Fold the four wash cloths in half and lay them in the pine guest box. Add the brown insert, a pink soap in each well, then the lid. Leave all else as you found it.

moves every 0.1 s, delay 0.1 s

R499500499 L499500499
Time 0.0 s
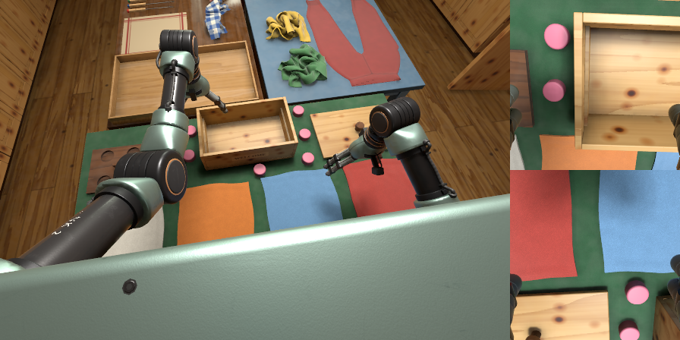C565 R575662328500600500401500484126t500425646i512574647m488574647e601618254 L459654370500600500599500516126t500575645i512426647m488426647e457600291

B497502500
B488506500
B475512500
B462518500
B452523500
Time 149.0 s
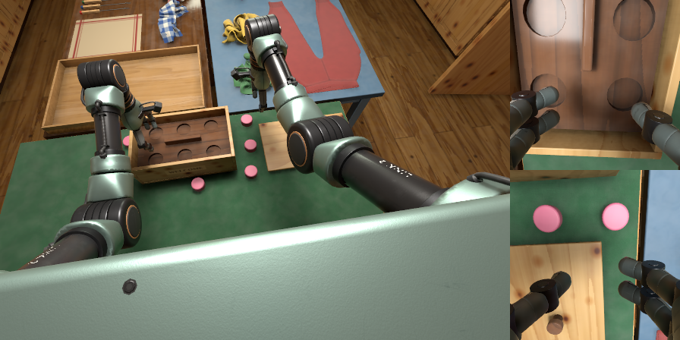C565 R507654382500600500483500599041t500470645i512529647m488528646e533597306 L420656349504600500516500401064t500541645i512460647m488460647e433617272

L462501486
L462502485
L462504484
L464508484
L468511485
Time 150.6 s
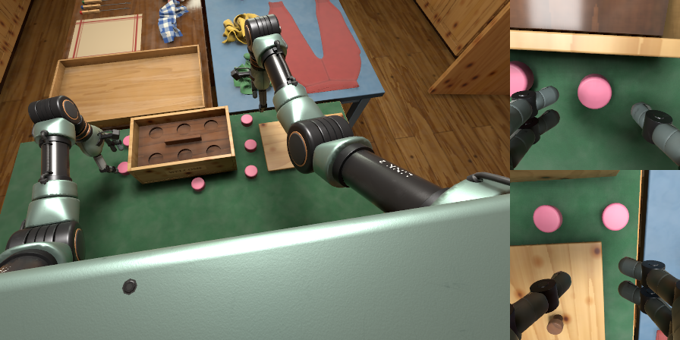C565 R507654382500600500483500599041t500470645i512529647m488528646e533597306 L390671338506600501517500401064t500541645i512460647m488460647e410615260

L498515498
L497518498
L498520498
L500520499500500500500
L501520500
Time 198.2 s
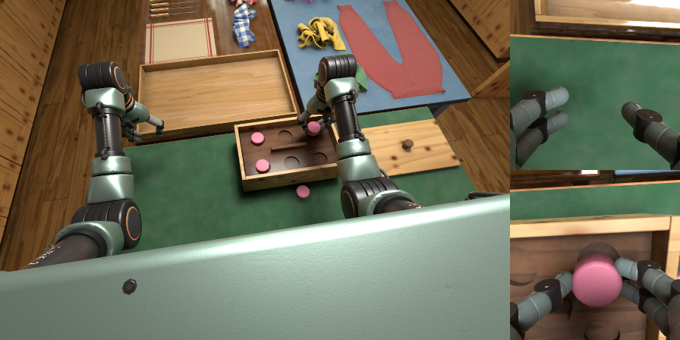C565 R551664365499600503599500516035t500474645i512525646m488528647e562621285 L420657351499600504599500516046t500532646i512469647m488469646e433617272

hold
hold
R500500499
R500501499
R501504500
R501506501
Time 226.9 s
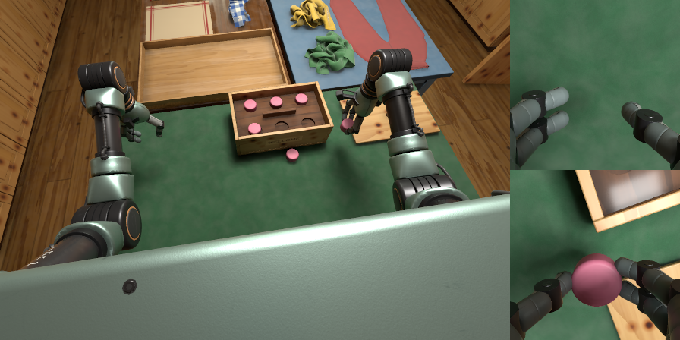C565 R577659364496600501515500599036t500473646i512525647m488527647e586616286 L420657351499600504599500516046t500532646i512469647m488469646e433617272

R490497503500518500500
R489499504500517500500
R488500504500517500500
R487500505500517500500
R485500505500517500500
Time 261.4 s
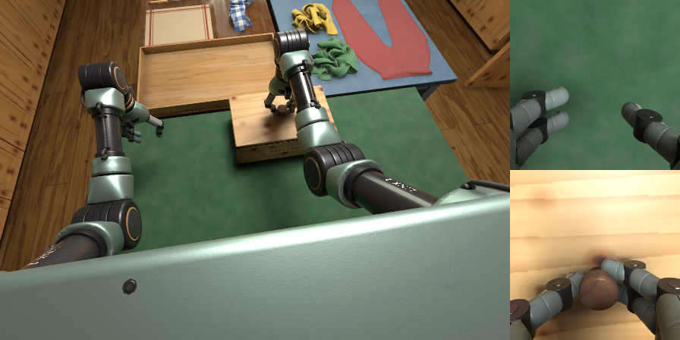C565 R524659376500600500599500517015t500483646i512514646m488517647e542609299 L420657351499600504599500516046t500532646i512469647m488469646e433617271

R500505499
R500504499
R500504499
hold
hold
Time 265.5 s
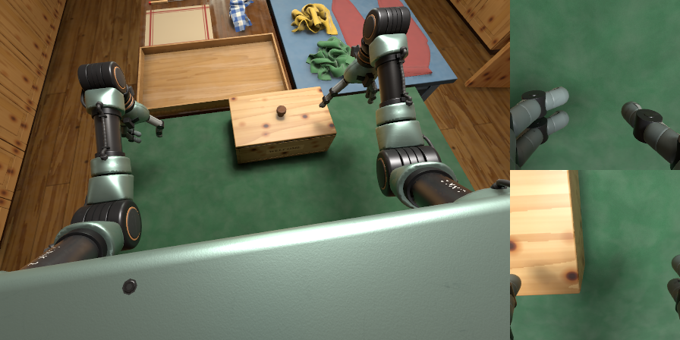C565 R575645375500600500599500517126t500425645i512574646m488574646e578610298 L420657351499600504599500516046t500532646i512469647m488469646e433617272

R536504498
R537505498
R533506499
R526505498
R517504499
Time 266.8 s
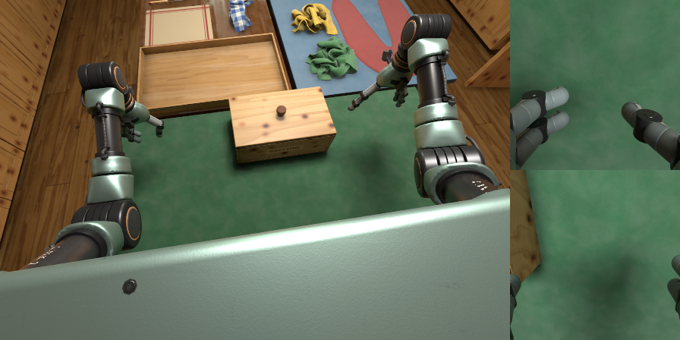C565 R596648374500600500599500517126t500425645i512574646m488574646e594605296 L419657351499600504599500516046t500532646i512469647m488469646e433617272

hold
hold
hold
hold
hold
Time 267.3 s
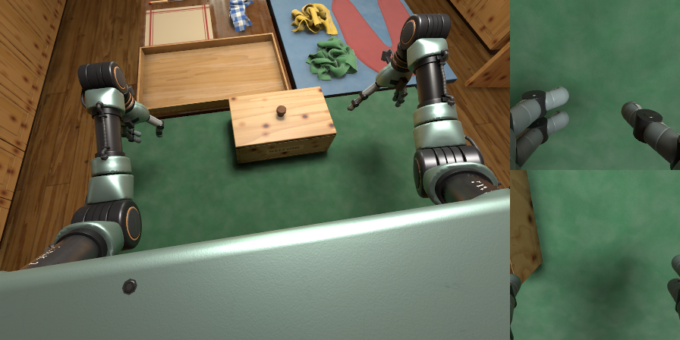C565 R596647374500600500599500517126t500425645i512574646m488574646e593605296 L420657351499600504599500516046t500532646i512469647m488469646e433617272

hold
hold
hold
hold
hold
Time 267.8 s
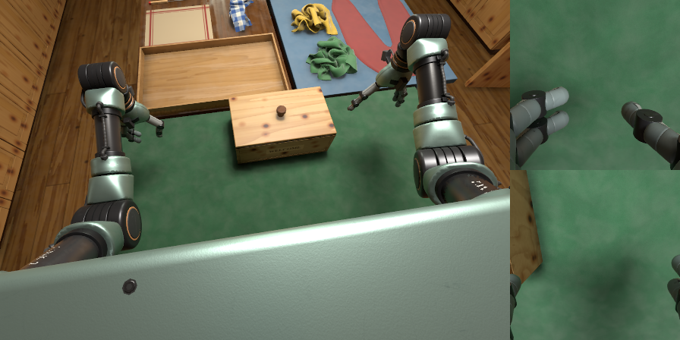C565 R596648374500600500599500517126t500425645i512574646m488574646e593605296 L420657351499600504599500516046t500532646i512469647m488469646e433617272

done
